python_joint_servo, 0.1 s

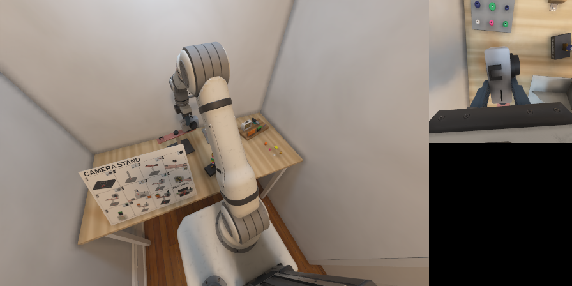R joints -3 33 92 0 54 85, 634 31 222, 0 0 -100, -99 -14 0, 40. Torso joints 507. Base. Camera -5 121 774, 59 -25 -77, -38 -92 0
arm.servo_j([-0.055, 0.584, 1.609, -0.004, 0.948, 1.491])
arm.gripper.move(0.040)
torso.move(0.507)
base.move(0.000, 0.000, 0.000)

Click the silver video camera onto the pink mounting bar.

arm.servo_j([-0.055, 0.592, 1.611, -0.005, 0.938, 1.492])
arm.gripper.move(0.030)
